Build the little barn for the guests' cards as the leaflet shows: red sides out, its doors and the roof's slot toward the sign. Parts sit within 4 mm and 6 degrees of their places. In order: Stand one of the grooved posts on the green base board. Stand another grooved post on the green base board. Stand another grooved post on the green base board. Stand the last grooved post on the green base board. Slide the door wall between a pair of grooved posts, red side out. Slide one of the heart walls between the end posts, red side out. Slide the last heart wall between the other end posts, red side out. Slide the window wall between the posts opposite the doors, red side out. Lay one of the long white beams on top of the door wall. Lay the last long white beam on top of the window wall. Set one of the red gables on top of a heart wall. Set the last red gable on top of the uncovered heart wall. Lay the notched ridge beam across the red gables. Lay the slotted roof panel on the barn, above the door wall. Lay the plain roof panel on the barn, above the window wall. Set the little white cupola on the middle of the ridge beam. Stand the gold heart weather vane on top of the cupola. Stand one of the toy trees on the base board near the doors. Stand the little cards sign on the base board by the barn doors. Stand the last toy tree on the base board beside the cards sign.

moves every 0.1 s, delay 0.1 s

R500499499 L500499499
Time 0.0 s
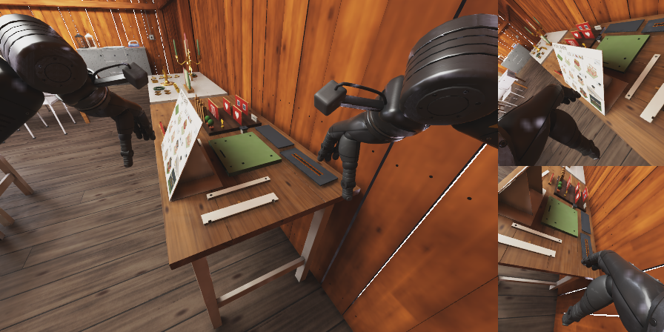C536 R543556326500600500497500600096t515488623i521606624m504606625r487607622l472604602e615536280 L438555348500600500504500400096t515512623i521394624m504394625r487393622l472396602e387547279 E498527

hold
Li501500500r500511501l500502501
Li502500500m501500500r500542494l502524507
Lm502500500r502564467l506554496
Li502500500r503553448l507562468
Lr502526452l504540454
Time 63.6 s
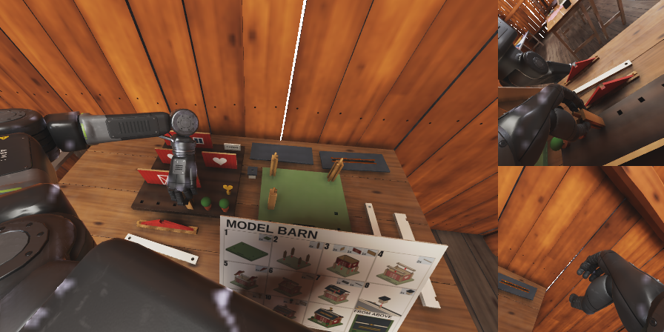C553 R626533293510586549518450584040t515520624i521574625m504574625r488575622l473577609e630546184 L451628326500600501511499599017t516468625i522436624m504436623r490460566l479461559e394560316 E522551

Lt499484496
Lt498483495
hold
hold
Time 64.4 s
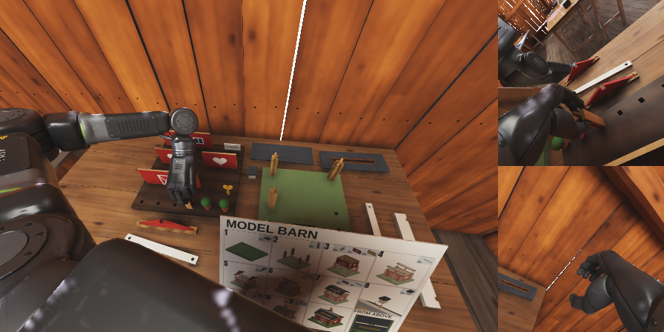C553 R626533293510586549518450585040t515520624i521574625m504574625r488575622l473577609e630546184 L451627326500600501511499599016t515467625i523436624m503436623r490460566l479461559e394560316 E522551

L500470500
L500469500m500503499
L501469500499499500500t501486496
L504470501499498500500m500502499
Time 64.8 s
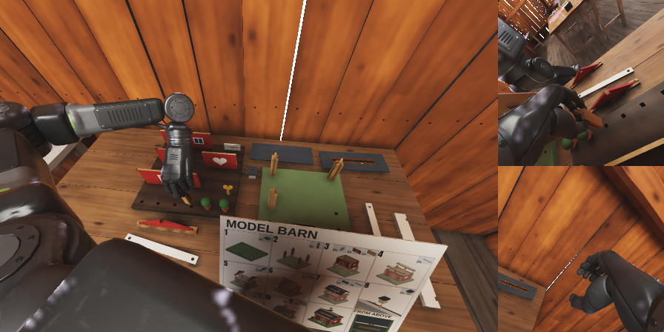C552 R626533293510586549518450584040t515520624i521574625m504574625r488575622l473577609e630546184 L451615326500600501511499599012t512464625i523435625m503439622r490460566l479461559e392556315 E522551

L513473500500495500500t501486495m501502499
L525476500500491500500
L539480499500486500500t502486496m501502499e518496517
L550482498500482500500e523494521
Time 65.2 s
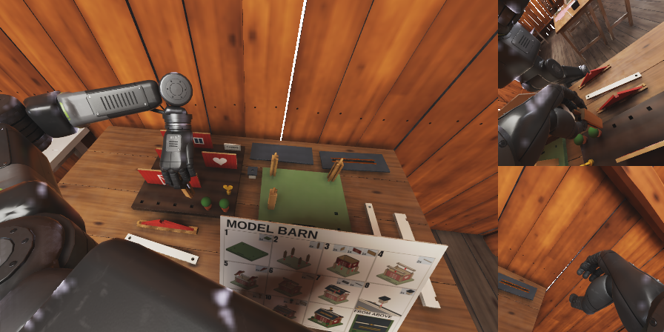C552 R626533293511586549518450584040t515520624i521574625m504574625r488575622l473577609e630546184 L456605326500600500504500600012t510463624i523435625m503438622r490460566l479461559e394554317 E522551

L556484497500480501500
L557484498500479500500
L558484498500479500500
L557484498500479499500
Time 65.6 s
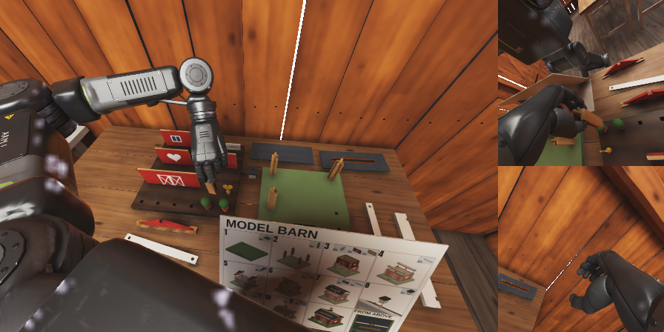C553 R626532293510586549518450584040t515520624i521574625m504574625r488575622l473577609e630546185 L480597325499600501475499597011t510463624i523435625m503437622r490460566l479461559e407552327 E522551

L558484497500479499500e532493518
L557485497501479499500e532491516
L558486497501479500500e536491516
L558488497500478500500e536491514
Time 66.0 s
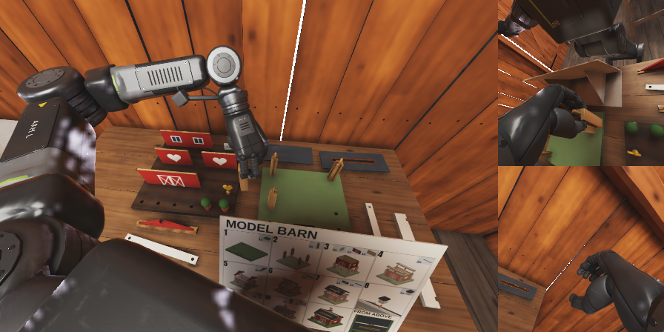C553 R626533293510587549518450585040t515520624i521574625m504574625r488575622l473577609e630546184 L503592324499600501449499586011t510463624i523435625m503437622r490460566l479461559e421549334 E522551

L557494498500479500500e536491512
L557500498501479499500
L555512498501480499500
L553520498501480499500
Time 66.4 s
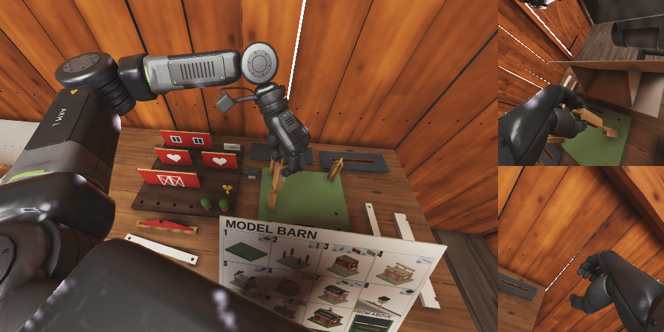C553 R626533293510586549518450585040t515520624i521574625m504574625r488575622l473577609e630546184 L523590323498600500429498570011t510463624i523435625m503437622r490460566l479461559e432547338 E522551

L551527498501481499500e538504505
L550530498501481499500e540503503
L550532498501481500500e542504501
L550532498501481500500e543505499
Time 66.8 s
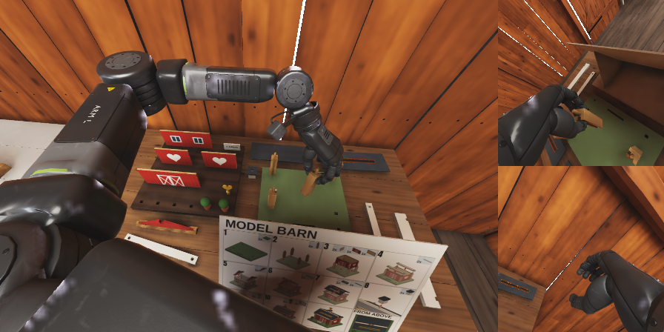C553 R626533293510587549518450585040t515520624i521574625m504574625r488575622l473577609e630546185 L544599321498600500413498549011t510463624i523435625m503437622r490460566l479461559e448547340 E522551

L549532498501482499500e546507496
L547533498501482499500e544508494
L541530498501484499500e540509492
L532529499501488499500e533511492
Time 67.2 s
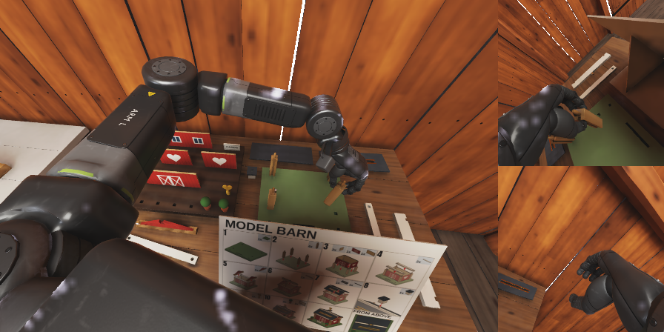C553 R626533293510587549518450585040t515520624i521574625m504574625r488575622l473577609e629546185 L565613320497600499403497523011t510463624i523435625m503437622r490460566l479461559e469551338 E522551

L520522500501492499500
L508516500
L501507501
L499502501
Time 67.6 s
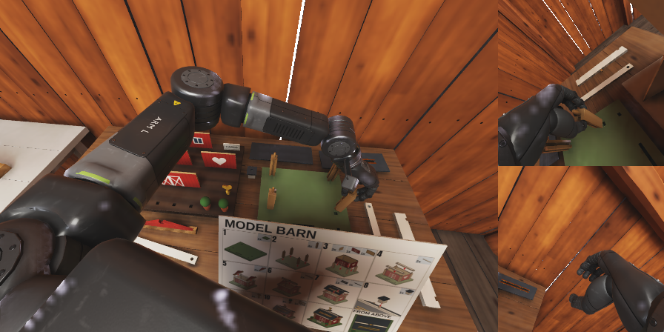C553 R625533293510587549518450585040t515520624i521574625m504574625r488575622l473577609e629546185 L573621320497600499401497514011t510463624i523435625m503437622r490460566l479461559e475554336 E522551

hold
hold
hold
hold
hold
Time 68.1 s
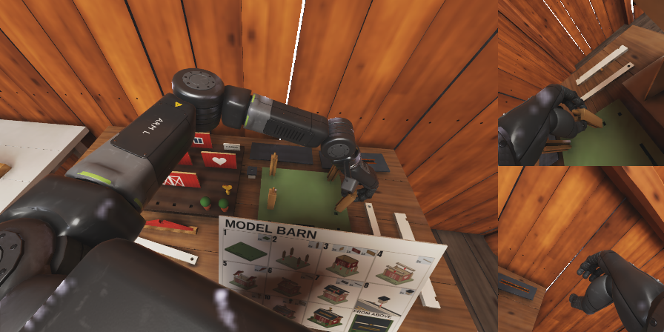C553 R626533293510586549518450585040t515520624i521574625m504574625r488575622l473577609e629546185 L573622320498600500401498514011t510463624i523435625m503437622r490460566l479461559e475554336 E522551

L498499499
hold
L498499500
hold
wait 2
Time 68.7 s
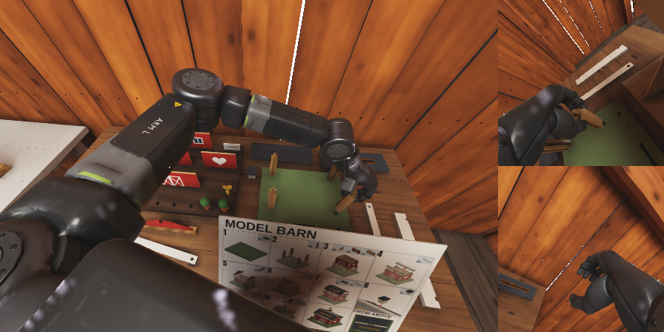C553 R626533293510587549518450585040t515520624i521574625m504574625r488575622l473577609e629546185 L573622320498600500401498514011t510463624i523435625m503437622r490460566l479461559e475554336 E522551

L499499500500498500500
L499500500499495500500
L499500499499493499500
L498500499499492499500
L498500500500492499500
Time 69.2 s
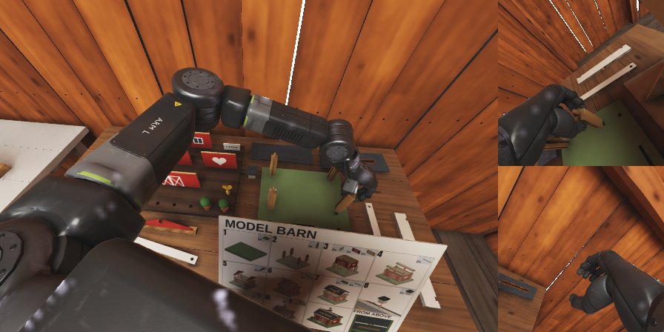C553 R625533293510587549518450585040t515520624i521574625m504574625r488575622l473577609e629546185 L573622320498600499400498508011t510463624i523435625m503437622r490460566l479461559e475554336 E522551

L498500500500492499500
L499500499500492499500
L499499499499492499500
L499500499499492499500e503497499
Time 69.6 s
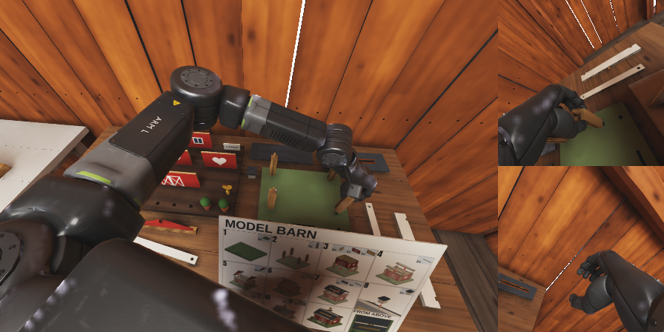C553 R625533293510586549518450585040t515520624i521574625m504574625r488575622l473577609e629546185 L573622320499600498400499496011t510463624i523435625m503437622r490460566l479461559e474553337 E522551

L498500499499492499500
L498500499499492500500
L498500500499492500500
L498500500499492499500
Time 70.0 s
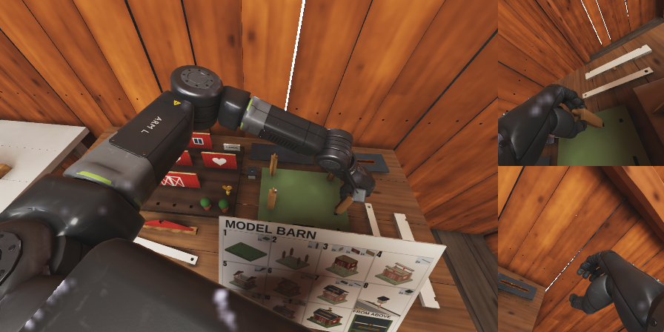C552 R626533293510587549518450585040t515520624i521574625m504574625r488575622l473577609e629546184 L572623320500600496401500484011t510463624i523435625m503437622r490460566l479461559e474553337 E522551

L498500499500492499500
L498500499500492499500
L499500499499492500500
L499501499499494500500
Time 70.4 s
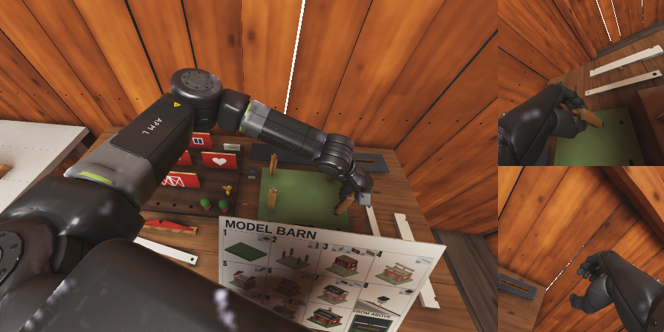C552 R626533293510587549518450585040t515520624i521574625m504574625r488575622l473577609e629546184 L572623319502600496403501475011t510463624i523435625m503437622r490460566l479461559e474554337 E522551

L499502500
L499503500
L499504501
L499504500
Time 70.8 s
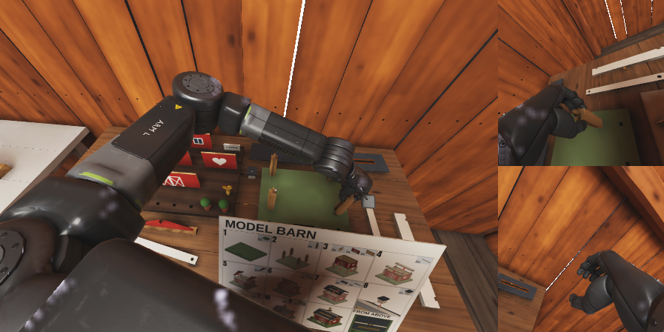C552 R626533293510586549518450584040t515520624i521574625m504574625r488575622l473577609e629546184 L572625319502600495405500470011t510463624i523435625m503437622r490460566l479461559e474556336 E522551

L499504500
L499504500
L499505500
L499505500
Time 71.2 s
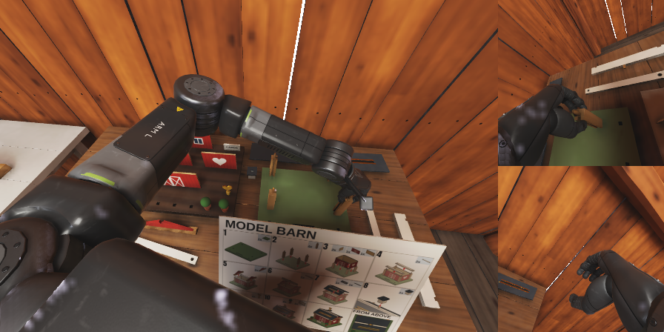C552 R626533293510586549518450585040t515520624i521574625m504574625r488575622l473577609e629546184 L572627320502600495405500470011t510463624i523435625m503437622r490460566l479461559e474558336 E522551

L499505500
L499503500
hold
hold
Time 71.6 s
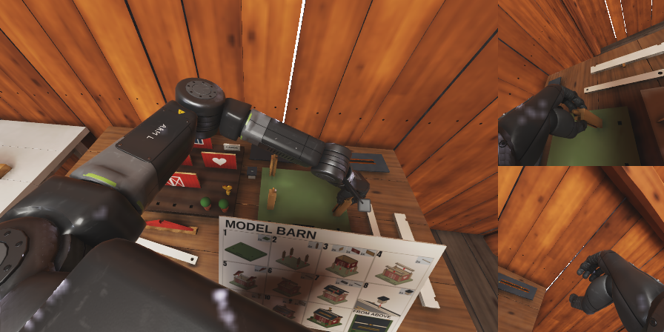C552 R626533293510586549518450584040t515520624i521574625m504574625r488575622l473577609e629546185 L573629320502600496405501470012t510463624i523434625m503437622r490460566l479461559e475559336 E522551

L499501500t502493498i499504499m500502499
Lt501500500i500501500m500501500
Lt500501500i500499500m500499500
Lt500502500i500498500m500498500
Lt500502500i500498500m500497500
Lt500502500i500497500m500496501
Lt502512500i500491500m501490502
